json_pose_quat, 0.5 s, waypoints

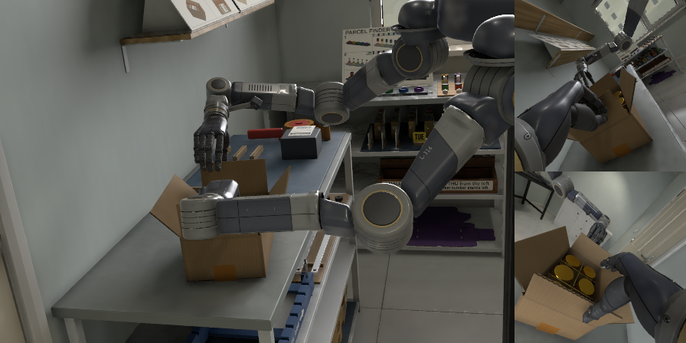R 572 -235 189, 7 41 -91, 17 89 42, 96, tips 15 -13 123, 21 104 125, 4 106 125, -13 107 122, -27 102 103. L 551 10 163, -11 -59 -80, 15 78 -60, 0, tips 16 -38 124, 21 -52 126, 4 -51 125, -12 -52 122, -28 -53 109. Base. Camera 546 1188 668, -4 -94 -33, -99 8 -11
{"right": {"position": [0.572, -0.235, 0.189], "rotation": [0.019, 0.090, 0.973, 0.212], "gripper": 0.096, "thumb": [0.015, -0.013, 0.123], "index": [0.021, 0.104, 0.125], "middle": [0.004, 0.106, 0.125], "ring": [-0.013, 0.107, 0.122], "little": [-0.027, 0.102, 0.103]}, "left": {"position": [0.551, 0.010, 0.163], "rotation": [0.030, -0.091, -0.944, 0.317], "gripper": 0.000, "thumb": [0.016, -0.038, 0.124], "index": [0.021, -0.052, 0.126], "middle": [0.004, -0.051, 0.125], "ring": [-0.012, -0.052, 0.122], "little": [-0.028, -0.053, 0.109]}, "base": [0.000, 0.000, 0.000]}

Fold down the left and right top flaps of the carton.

{"right": {"position": [0.578, -0.200, 0.188], "rotation": [0.019, 0.091, 0.972, 0.215], "gripper": 0.091, "thumb": [0.015, -0.011, 0.124], "index": [0.021, 0.106, 0.125], "middle": [0.004, 0.107, 0.125], "little": [-0.028, 0.105, 0.102]}, "left": {"position": [0.545, -0.028, 0.158], "rotation": [0.031, -0.089, -0.945, 0.313], "thumb": [0.016, -0.053, 0.119], "index": [0.020, -0.044, 0.123], "middle": [0.004, -0.046, 0.123], "ring": [-0.012, -0.051, 0.122], "little": [-0.027, -0.053, 0.109]}, "base": [0.000, 0.000, -0.001]}
